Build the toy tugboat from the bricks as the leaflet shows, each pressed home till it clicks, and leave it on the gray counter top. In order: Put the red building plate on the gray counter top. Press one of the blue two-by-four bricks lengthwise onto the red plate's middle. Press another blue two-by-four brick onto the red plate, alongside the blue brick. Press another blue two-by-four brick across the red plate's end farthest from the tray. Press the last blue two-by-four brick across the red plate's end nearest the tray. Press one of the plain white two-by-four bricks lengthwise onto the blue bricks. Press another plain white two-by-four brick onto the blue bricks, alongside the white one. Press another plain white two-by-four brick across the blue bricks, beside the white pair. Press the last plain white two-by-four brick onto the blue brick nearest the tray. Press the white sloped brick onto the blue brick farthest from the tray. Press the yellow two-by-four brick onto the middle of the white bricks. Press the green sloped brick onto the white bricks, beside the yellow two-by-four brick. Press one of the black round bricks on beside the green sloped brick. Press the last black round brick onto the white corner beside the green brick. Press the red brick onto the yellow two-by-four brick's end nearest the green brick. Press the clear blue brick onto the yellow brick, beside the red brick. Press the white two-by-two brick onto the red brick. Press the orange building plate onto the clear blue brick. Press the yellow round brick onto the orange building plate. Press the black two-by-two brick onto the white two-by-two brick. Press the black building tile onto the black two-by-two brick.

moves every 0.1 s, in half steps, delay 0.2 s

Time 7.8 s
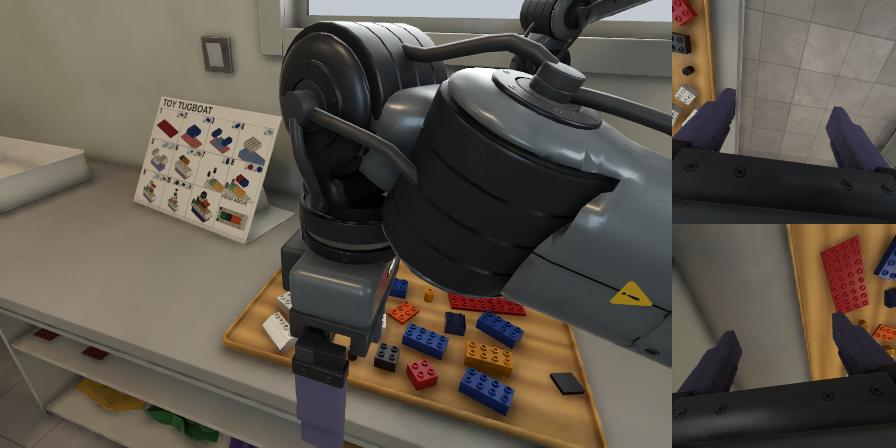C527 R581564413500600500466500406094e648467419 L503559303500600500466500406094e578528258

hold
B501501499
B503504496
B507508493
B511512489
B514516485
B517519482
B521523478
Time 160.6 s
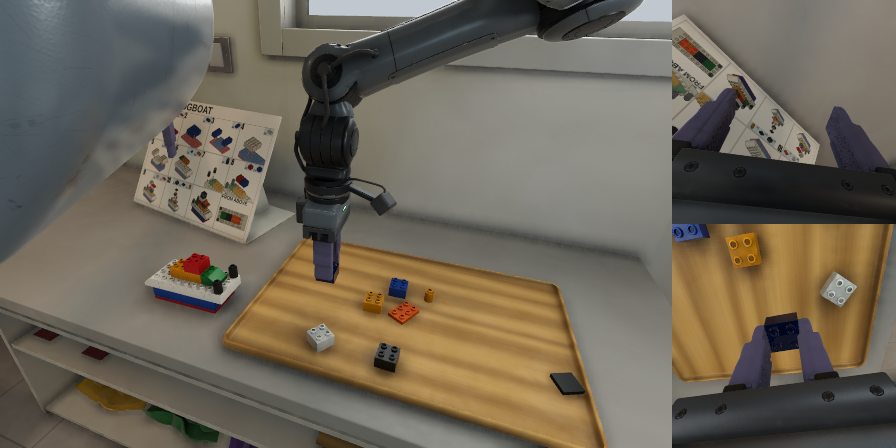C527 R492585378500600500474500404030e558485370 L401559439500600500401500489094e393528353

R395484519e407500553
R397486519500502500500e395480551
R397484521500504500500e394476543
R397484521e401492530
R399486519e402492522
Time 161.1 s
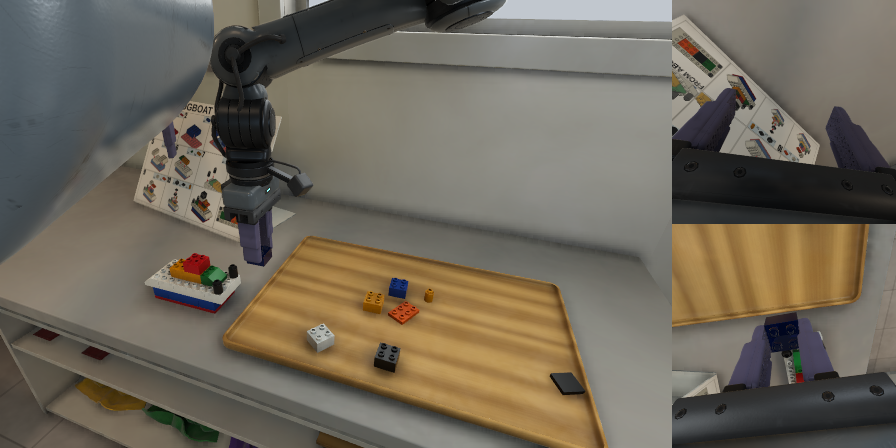C527 R460580384501600500471500404030e530482384 L401559439500600500401500489094e393528353

R405490516502502502500e405480516
R411492517e408478510
R425500517500502500500
R438508512
R461518507
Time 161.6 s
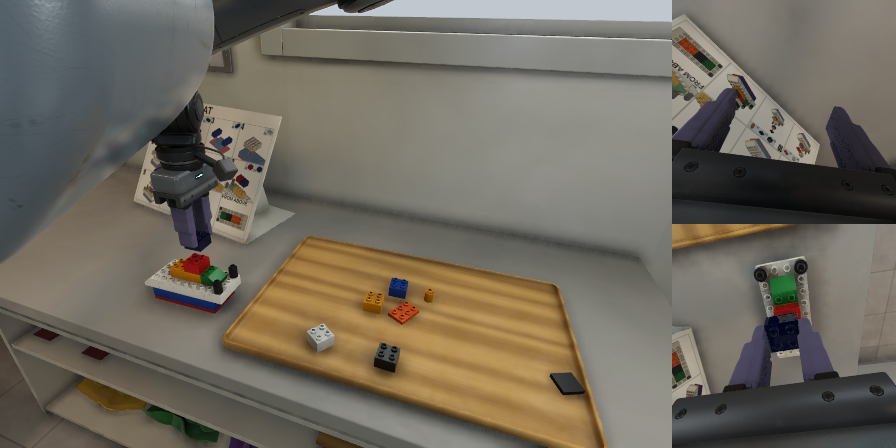C527 R436579388500600500470500405030e504479387 L401559439500600500401500489094e393528353

R481524504
R494516501
hold
hold
hold
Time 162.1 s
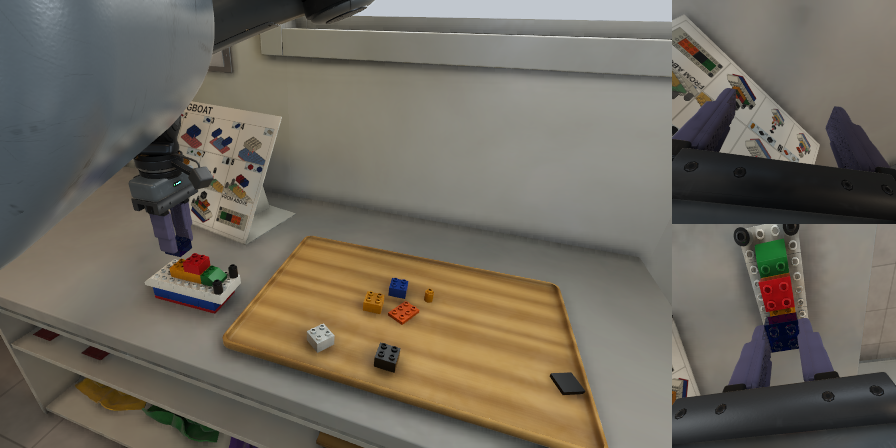C527 R432582389500600500470500405030e498482387 L401559439500600500401500489094e393528353

R502506500
R502512500
R500516500
R500516500
R500516498
R500514500
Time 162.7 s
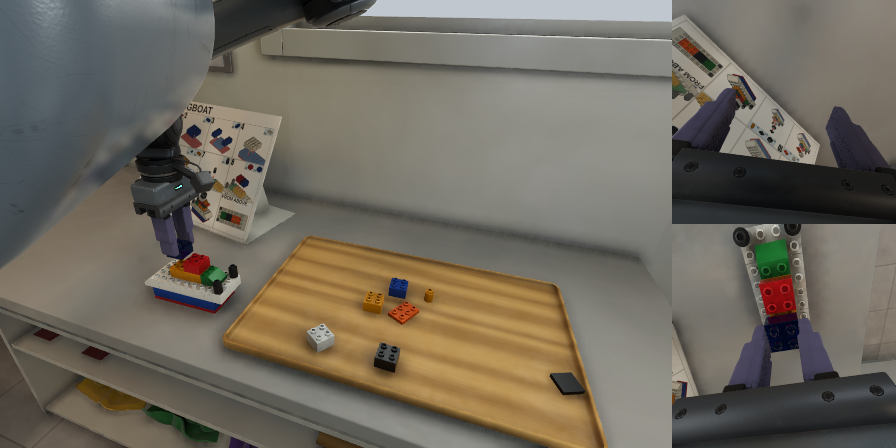C527 R432585389500600500470500405030e498484386 L401559439500600500401500489094e393528353

R500514500
R500512500
R500508498
R500506500
R500506500
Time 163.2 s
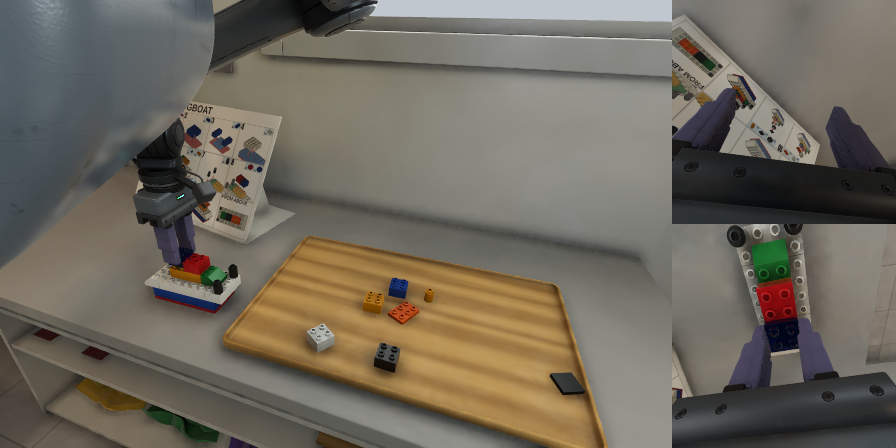C527 R432588389500600500470500405030e498486386 L401559439500600500401500489094e393528353

R502506500
hold
hold
R502514498
R504522497
R504520497
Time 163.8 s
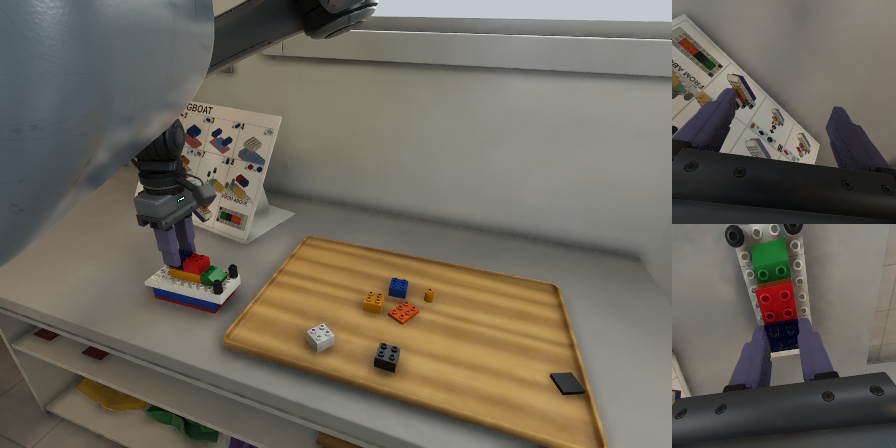C527 R432589389500600500470500405030e498487386 L401559439500600500401500489094e393528353

hold
hold
R502510498
R500502500500500500510
R500500500500500500507
hold
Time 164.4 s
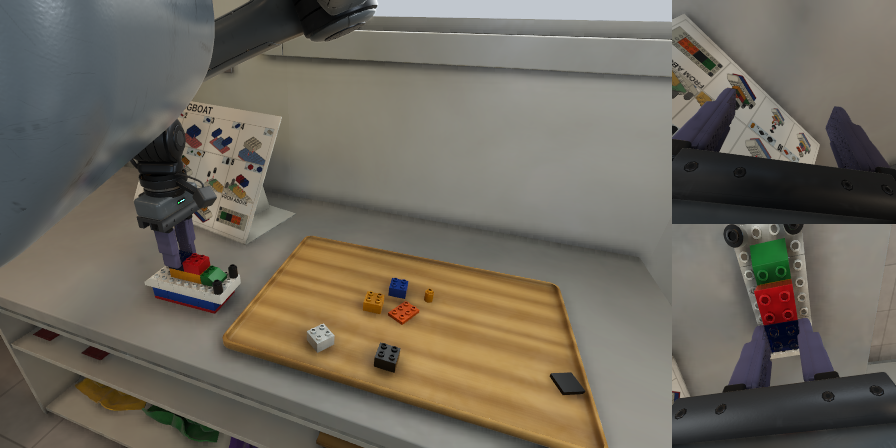C527 R432590389500600500470500405030e498487386 L401559439500600500401500489094e393528353

hold
hold
hold
hold
hold
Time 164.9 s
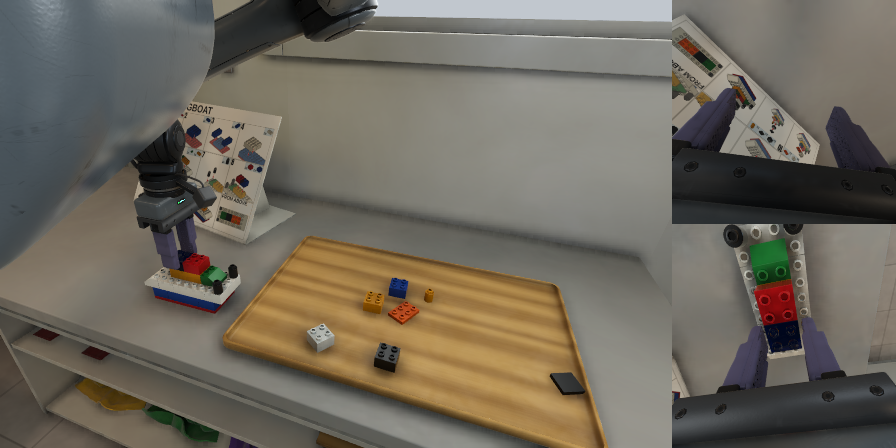C527 R432590389500600500470500405037e498487386 L401559439500600500401500489094e393528353

R502480500
R506462497500498500500e509470505
R532462484500486500500
R562472470500474500500
R582490460500468500500
R584504460500466500500
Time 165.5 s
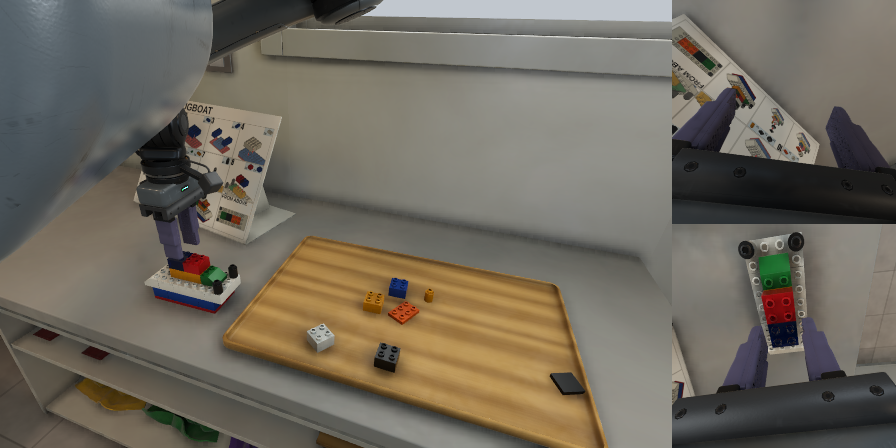C527 R440582386500600500480500402037e505481387 L401559439500600500401500489094e393528353

R584512458498466500500
R584514456498464500503e566490490
R584514456500464498500e566490488
R584514458500466500500e571494483
R584514458500466500500e573500477
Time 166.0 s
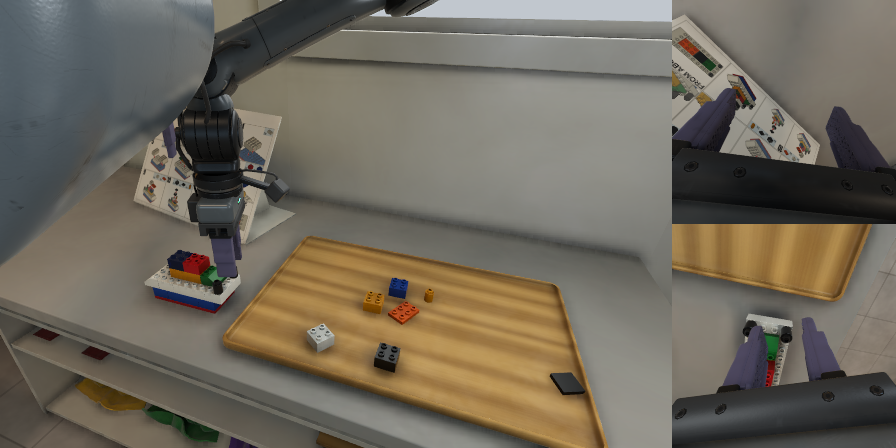C527 R463585374500600500513500401037e526479385 L401559439500600500401500489094e393528353

R584514458500464500500e574500473
R582516458500466500500e575504467
R580518460500468500500e586522455
R573522465500470500500e583534446
R562528470500474500500e573534447
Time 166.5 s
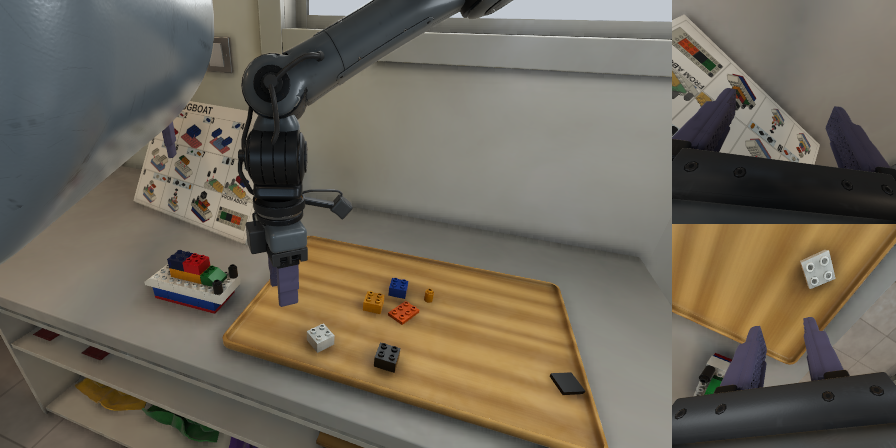C527 R488590362500600500547500412040e548480377 L401559439500600500401500489094e393527353

R541532479500482500500e545530461
R524532489500490498500e521524480
R510520497e505512495
R502508500
R500502502500500500500
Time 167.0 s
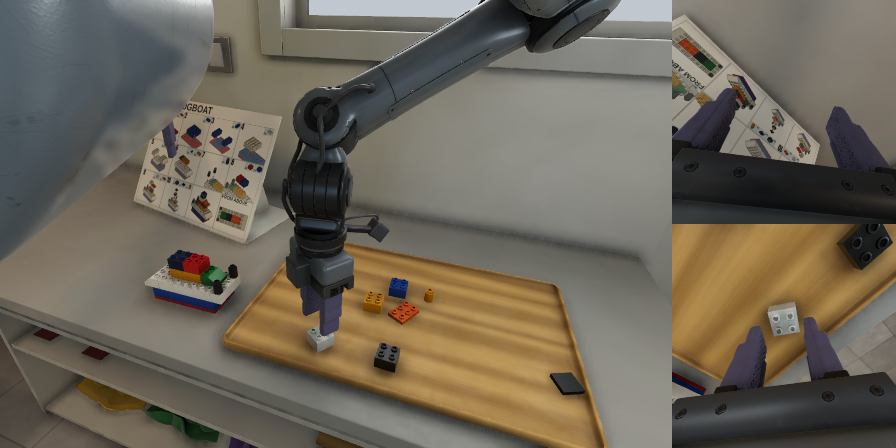C527 R496596358500600500557500418040e559487368 L401559439500600500401500489094e393528353

hold
hold
R500514500
R498530500500498500500
R498534498
R500528500e499522494
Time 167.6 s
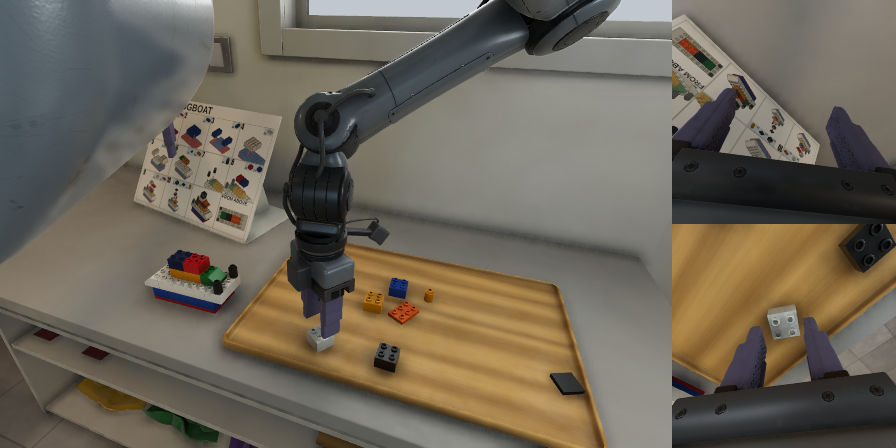C527 R496600359500600500557500418040e558489369 L401559439500600500401500489094e393528353

R500516500e505516493
hold
R500500500
R500500500500500500477
hold
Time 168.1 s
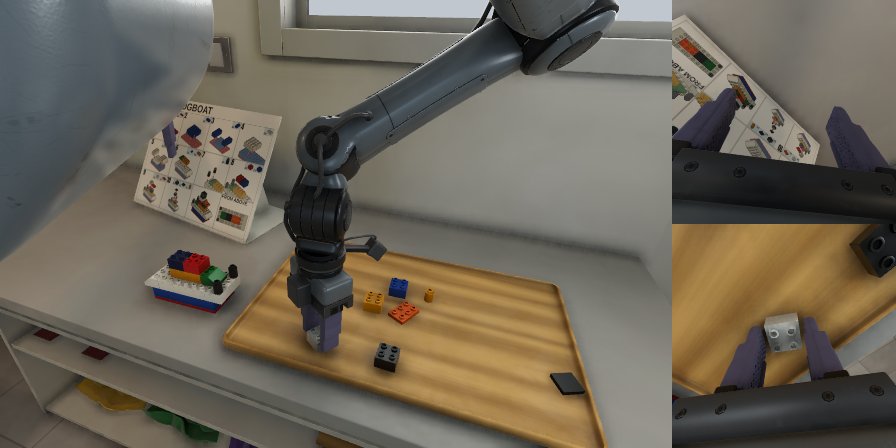C527 R496604359500600500558500418040e558493368 L401559439500600500401500489094e393528353

hold
hold
hold
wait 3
R500478500
R496454503500498500500
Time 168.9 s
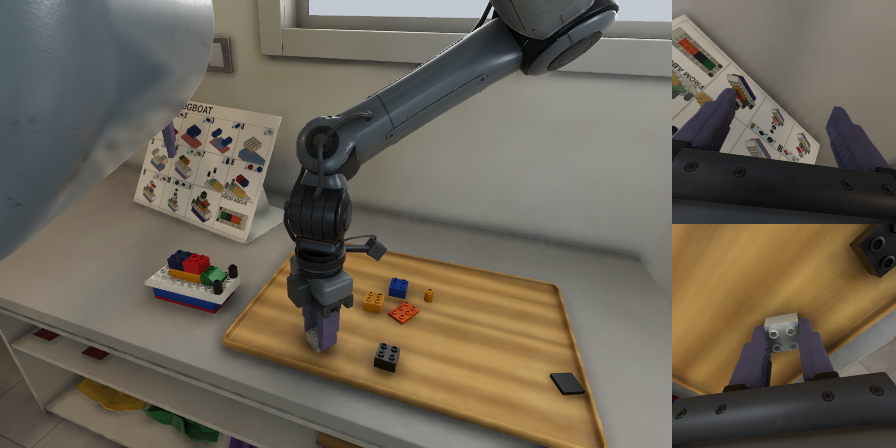C527 R496603358500600500558500418030e558493368 L401559439500600500401500489094e393528353

R472440517500490500500
R440438531500480500500
R418446542500474500500e420468558
R411456547498470500500
R409460547498470500500
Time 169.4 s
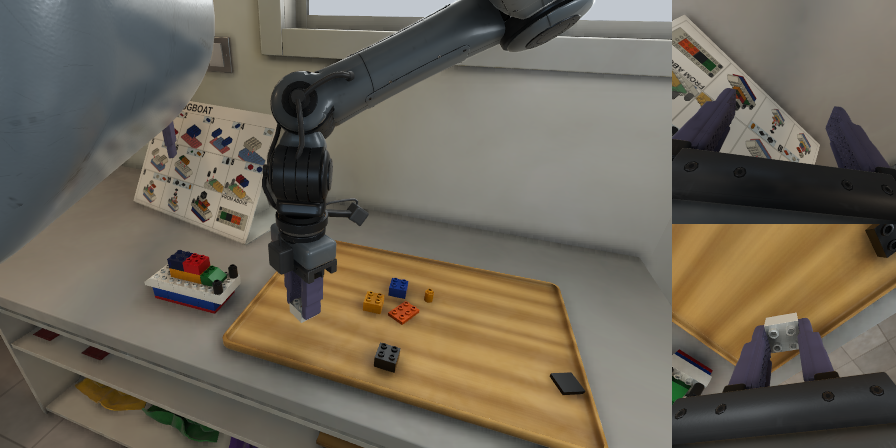C527 R484589364500600501568501426030e549485375 L401559439500600500401500489094e393528353

R407462547500470500500
R407464547502468500500
R409466547500468500500
R414468545500470500500
R418472544502474500500e424476514
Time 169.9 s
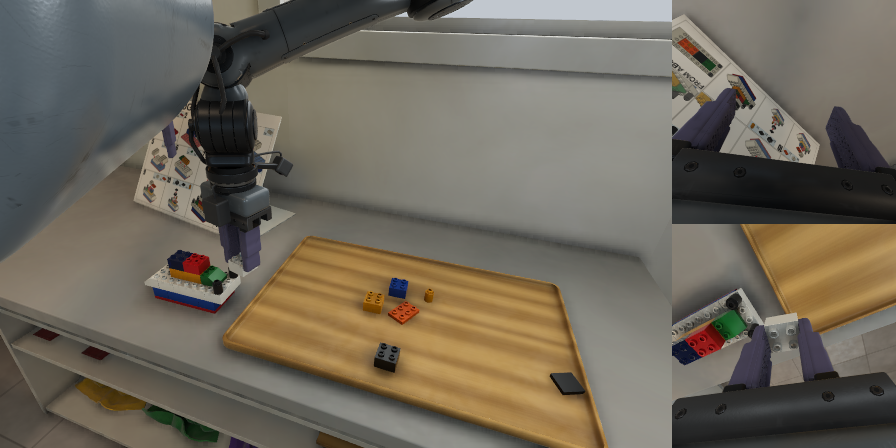C527 R457578378500600500588500452030e525479385 L401559439500600500401500489094e393528353

R426480539502476500500e430482509
R437492532500480500500e441490505
R461510519500486500500
R481522510
R494516503500498502500
